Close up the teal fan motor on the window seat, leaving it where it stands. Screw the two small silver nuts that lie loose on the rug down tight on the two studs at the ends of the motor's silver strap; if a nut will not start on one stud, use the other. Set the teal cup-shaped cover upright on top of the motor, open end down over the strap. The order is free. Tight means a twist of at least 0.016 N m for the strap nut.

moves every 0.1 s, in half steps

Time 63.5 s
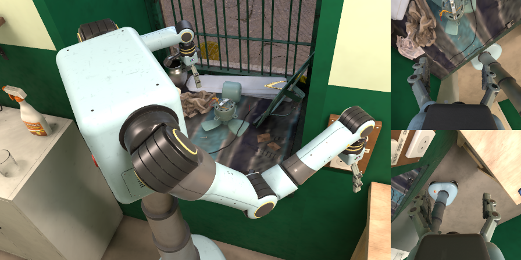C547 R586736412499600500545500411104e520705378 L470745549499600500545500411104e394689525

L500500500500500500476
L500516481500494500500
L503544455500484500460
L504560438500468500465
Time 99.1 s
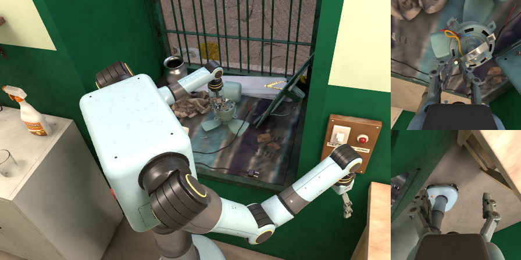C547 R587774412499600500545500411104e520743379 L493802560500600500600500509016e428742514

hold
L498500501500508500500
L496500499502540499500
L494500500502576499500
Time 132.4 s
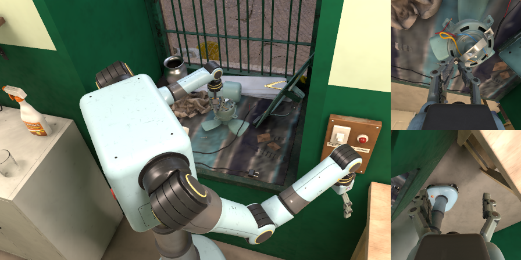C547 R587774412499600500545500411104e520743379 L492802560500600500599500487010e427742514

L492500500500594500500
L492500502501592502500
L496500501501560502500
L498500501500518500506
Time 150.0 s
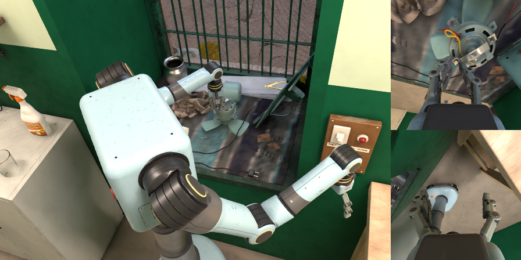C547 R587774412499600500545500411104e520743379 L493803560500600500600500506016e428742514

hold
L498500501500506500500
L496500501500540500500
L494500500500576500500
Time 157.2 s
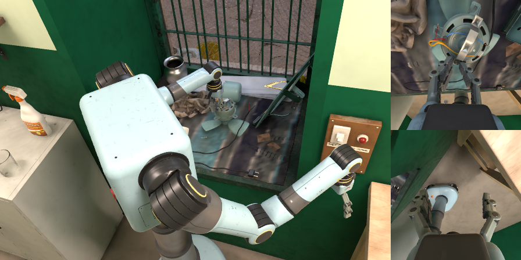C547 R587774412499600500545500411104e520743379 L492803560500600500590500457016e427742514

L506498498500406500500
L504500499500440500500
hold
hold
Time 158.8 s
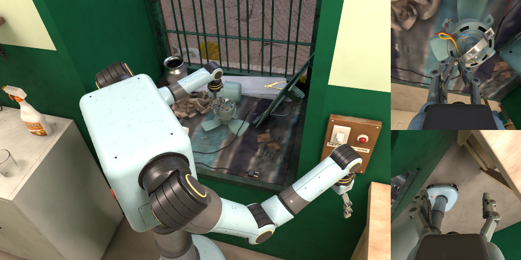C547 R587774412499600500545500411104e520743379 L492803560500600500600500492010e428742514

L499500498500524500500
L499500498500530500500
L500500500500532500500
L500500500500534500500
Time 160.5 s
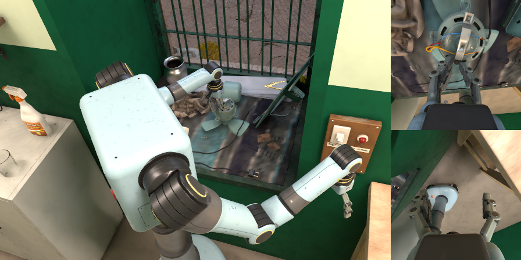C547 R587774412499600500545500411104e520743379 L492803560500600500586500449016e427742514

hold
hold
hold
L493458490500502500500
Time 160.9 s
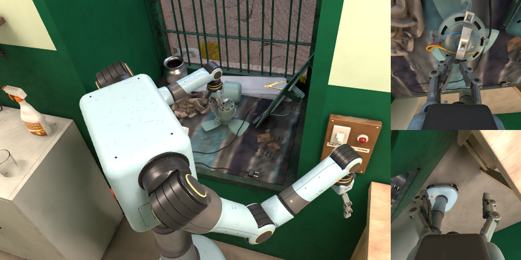C547 R587774412499600500545500411104e520743379 L492802559500600499586500449016e427742514

L482420476500504500500
L464426451502510499500
L445464425500516500500
L435500411498518501500
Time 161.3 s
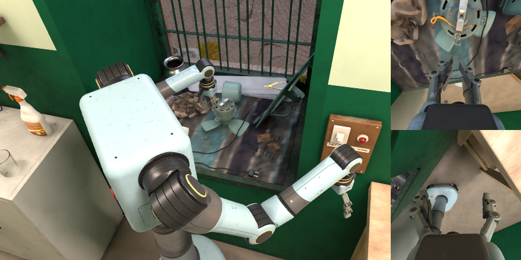C547 R587774412499600500545500411104e520743379 L484790548501600501582500443016e414741515

L435520411498520501500
L438540415498520501500
L438550417498520501500
L439556418498518501500
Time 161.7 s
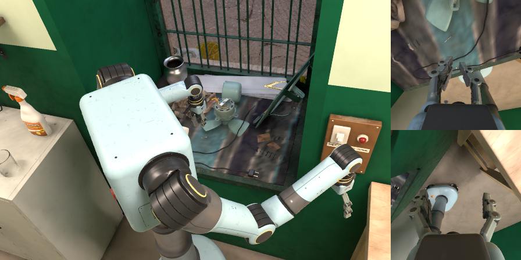C547 R587774412499600500545500411104e520743379 L471799531500600501573500432016e397742507

L442558422498518501500
L445562425498518501500
L447564431498518501500
L461568449498514501500
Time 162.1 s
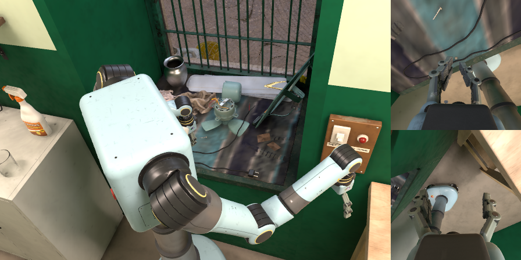C547 R587774412499600500545500411104e520743379 L461810517500600500565500424016e385744493

L478568469500510500500
L489554485500506500500
L493536492500504500500
L497518497
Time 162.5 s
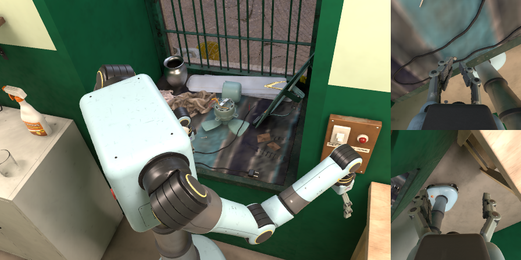C547 R587774412499600500545500411104e520743379 L457822513500600500560500420016e385746485

hold
hold
hold
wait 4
L503512503500502500497
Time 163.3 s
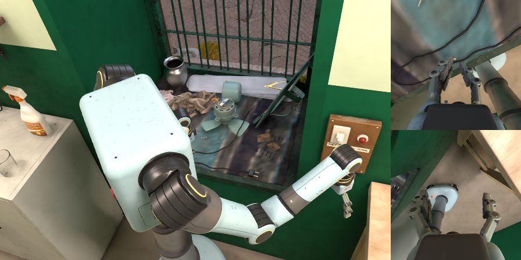C547 R587774412499600500545500411104e520743379 L457823513500600500560500420016e385747484

L506526506
L509532508500502500500
L506530506500502500500
L505526503
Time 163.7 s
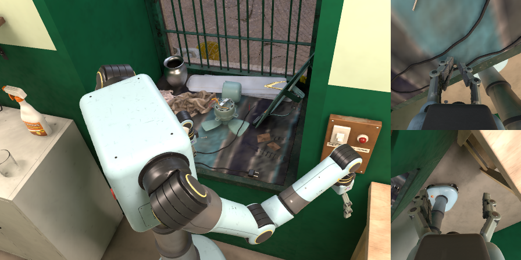C547 R587774412499600500545500411104e520743379 L459829514500600500559500419013e389749483

L500522500
L500516500
L500510500
hold
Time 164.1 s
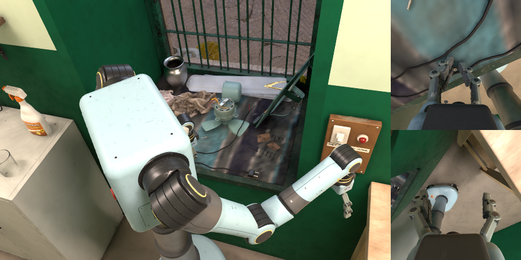C547 R587774412499600500545500411104e520743379 L459832514500600500559500419013e391750482

hold
L495502497
L492502494
L492502494
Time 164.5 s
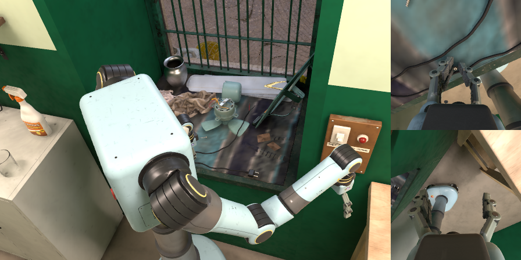C547 R587774412499600500545500411104e520743379 L458833513500600500559500419013e390749482

hold
hold
hold
L497498499
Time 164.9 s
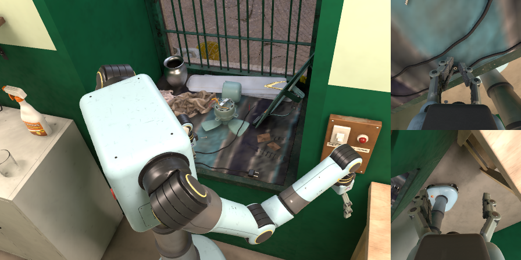C547 R587774412499600500545500411104e520743379 L458833513500600500559500419013e390749481

hold
L497498499
L497500499
L500502500
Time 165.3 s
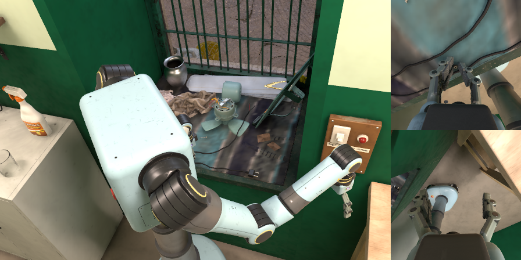C547 R587774412499600500545500411104e520743379 L457833513500600500559500419013e389749481

L500502500
hold
hold
L500500500500500500496
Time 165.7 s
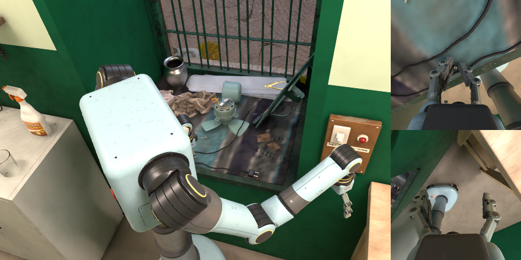C547 R587774412499600500545500411104e520743379 L457833513500600500559500419013e389749481

hold
hold
hold
hold
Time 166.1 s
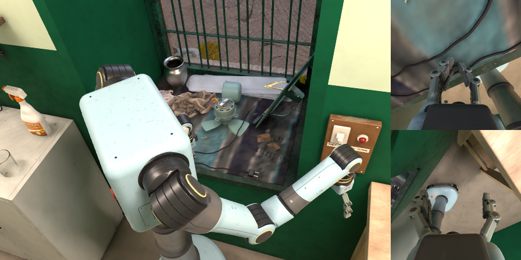C547 R587774412499600500545500411104e520743379 L457833513500600500559500419010e389749481

L500500500500500500497
L500498500
L500494500
L500488500
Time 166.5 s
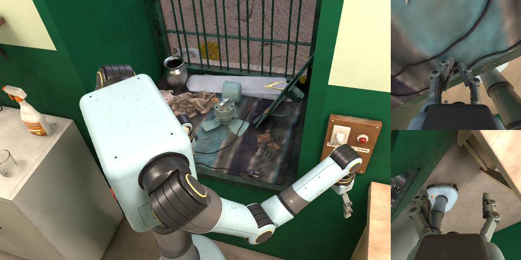C547 R587774412499600500545500411104e520743379 L457832513500600500559500419009e389749481

L499484498
L499476498
L498468501
L500472500
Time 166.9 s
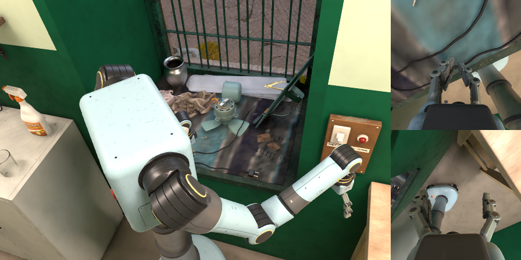C547 R587774412499600500545500411104e520743379 L457827513500600500559500419009e387748483

L500486500
hold
hold
hold
L510460512500502500500
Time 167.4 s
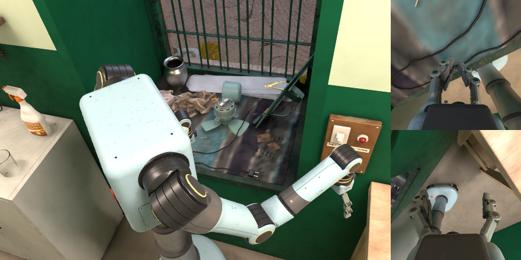C547 R587774412499600500545500411104e520743379 L457826513500600500559500419009e387747483

L521422527500504500500
L535412546500506500500
L546426559500506500500
L554432567500506500500
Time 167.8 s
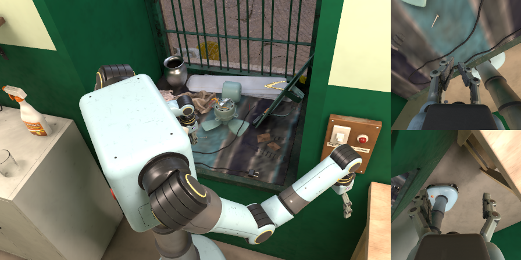C547 R586774412499600500545500411104e520743379 L464810522500600500556500417009e389744496

L555434569500506500500
L555434569500506500500
L553436569500506500500
L556440571500506500500
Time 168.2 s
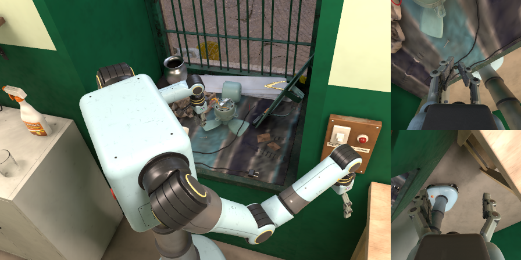C547 R587774412499600500545500411104e520743379 L475797536500600500553500415009e401742509

L559450574500506500500
L562464579502506499500
L565480582502504499500
L567492582502504499500
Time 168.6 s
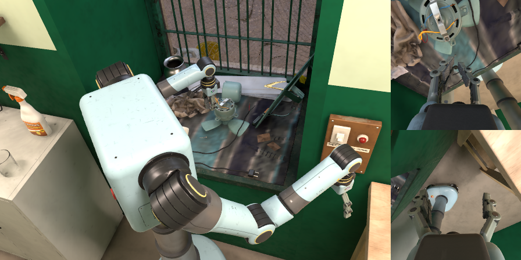C547 R587774412499600500545500411104e520743379 L488789553500600499549499413009e418741516

L570498583502506499500
L568500586504506501500
L565504582504504501500
L554518565504504499500
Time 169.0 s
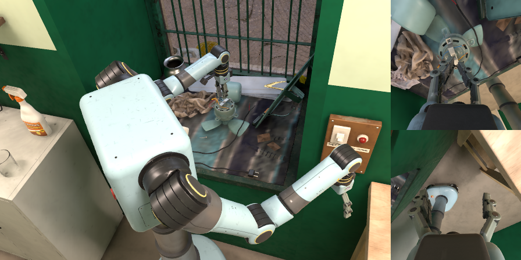C547 R587774412499600500545500411104e520743379 L502789570500600499546499411009e441735520

L538532547
L524534530
L514526519
L507514508
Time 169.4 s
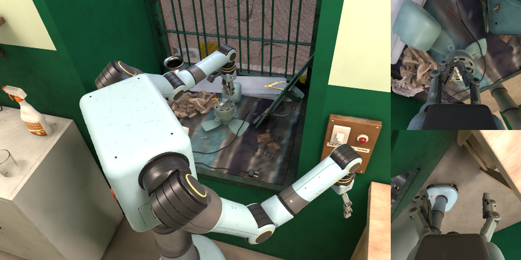C547 R587774412499600500545500411104e520743379 L508795577500600499545499410009e452729522

hold
hold
hold
hold
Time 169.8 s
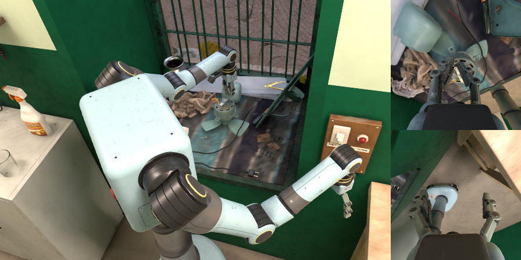C547 R587774412499600500545500411104e520743379 L509796578500600500545500411009e452729522

hold
L497510499
L495518497
L495520497
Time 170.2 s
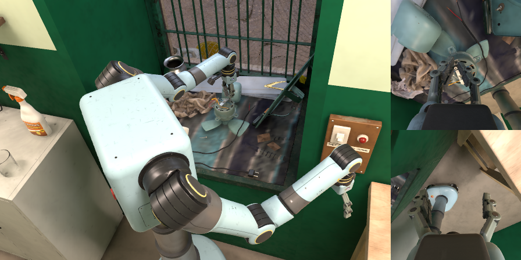C547 R587774412499600500545500411104e520743379 L508798577500600500545500411009e452730521

L497516499
L500512500
L502506499
L502502499500504500500
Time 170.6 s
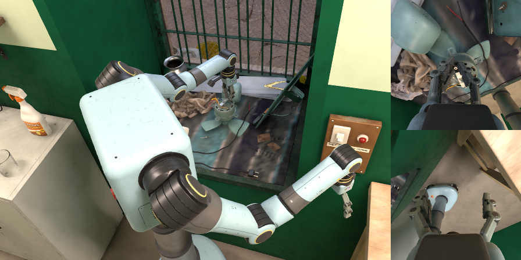C547 R587774412499600500545500411104e520743379 L508801577500600500544500410009e453729521

L500502500500508500500
L500502500500510500500
L500502500500508500500
L499500498500508500500
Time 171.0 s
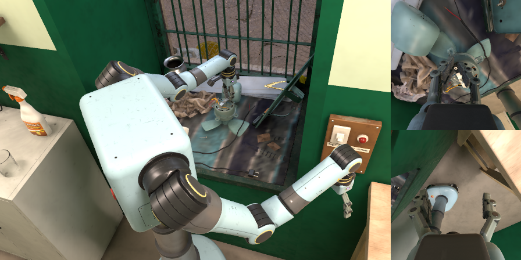C547 R587774412499600500545500411104e520743379 L508801577500600500539500408009e454729521

L499502498500510500500
L499502498500510500500
L499502498500510500500
L500504500500510500500
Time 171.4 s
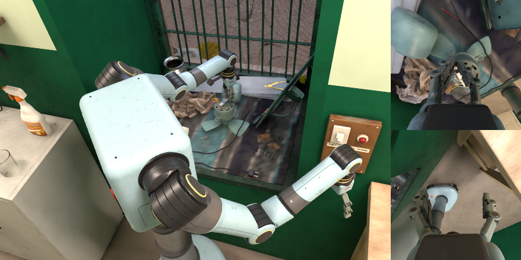C547 R587774412499600500545500411104e520743379 L508801577500600500532500405009e453729521

L500504500500510500500
hold
hold
L500502500
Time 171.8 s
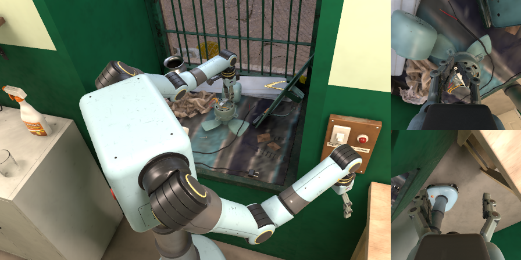C547 R587774412499600500545500411104e520743379 L508801577500600500529500404009e454729521

L500500500
hold
hold
L498500501
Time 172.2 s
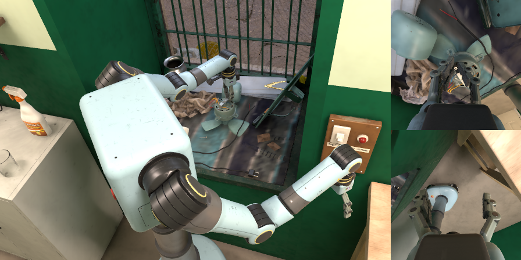C547 R587774412499600500545500411104e520743379 L508801577500600500529500404009e454729521

hold
hold
hold
L499500498
hold
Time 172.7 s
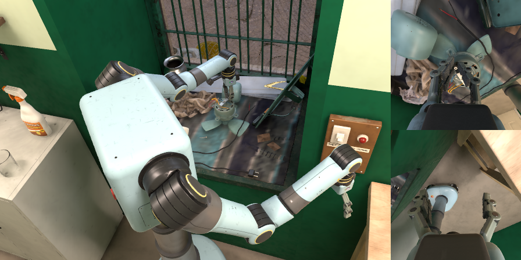C547 R587774412499600500545500411104e520743379 L508801577500600500529500404009e453729521

hold
L499500498
hold
L501500497
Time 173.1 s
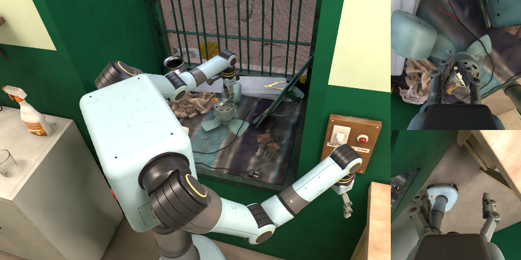C547 R587774412499600500545500411104e520743379 L508801577500600500529500404009e453729521

hold
L500500500
L499502503
L499504503
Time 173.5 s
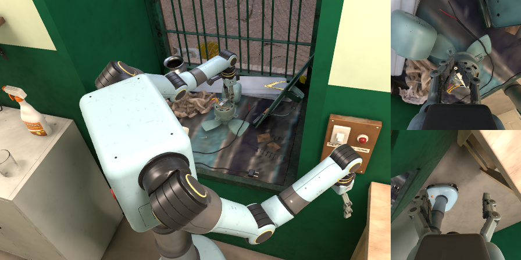C547 R587774412499600500545500411104e520743379 L508801577500600500529500404009e454729521

hold
hold
L500500500
L500496500500498500500
L500496500500490500500
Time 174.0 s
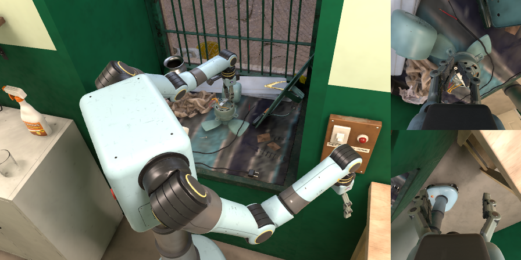C547 R587774412499600500545500411104e520743379 L508801577500600500529500404009e454729521

L503496501500484500500
L503498501500480500500
L502498499500480500500
L500500500500486500500
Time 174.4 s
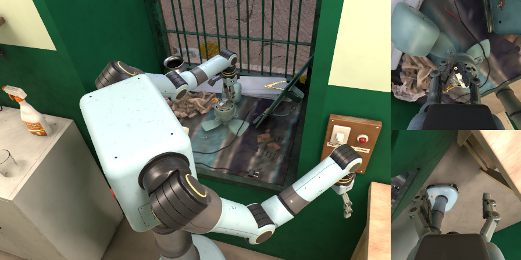C547 R587774412499600500545500411104e520743379 L509801577500600500540500408009e454729521

hold
hold
hold
hold
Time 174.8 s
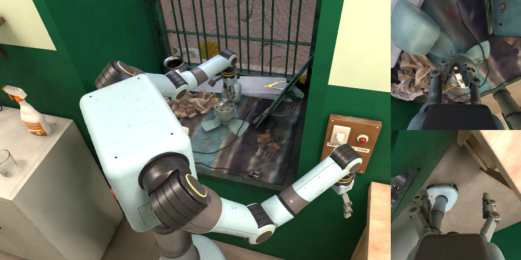C547 R587774412499600500545500411104e520743379 L509801577500600500544500410009e454729521

L497498499
hold
hold
L500500500
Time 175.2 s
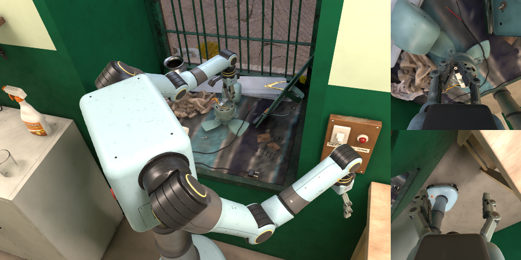C547 R587774412499600500545500411104e520743379 L508801577500600500544500410009e454729521

L500502500500504500500
L499502498500508500500
L499502498500508500500
L499502498500506500500
